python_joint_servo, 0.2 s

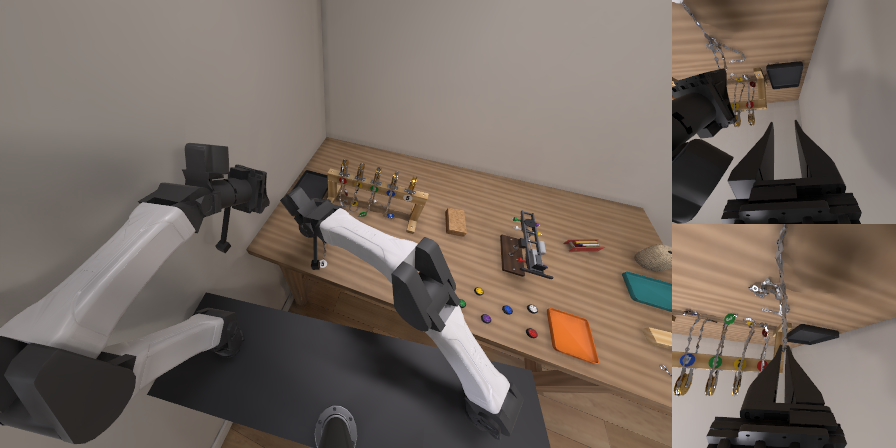R joints 58 53 54 37 128 40, 440 157 902, 77 7 -63, -9 100 0, 6. L joints -3 -28 124 31 82 -7, 377 300 1046, 80 -9 -60, 12 99 2, 28. Camera 26 16 1497, 58 13 -81, 22 -98 0
right.servo_j([1.017, 0.927, 0.940, 0.644, 2.239, 0.698])
right.gripper.move(0.006)
left.servo_j([-0.054, -0.482, 2.161, 0.536, 1.439, -0.120])
left.gripper.move(0.028)

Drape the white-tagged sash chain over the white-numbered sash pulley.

right.servo_j([1.033, 0.848, 0.916, 0.680, 2.292, 0.661])
right.gripper.move(0.000)
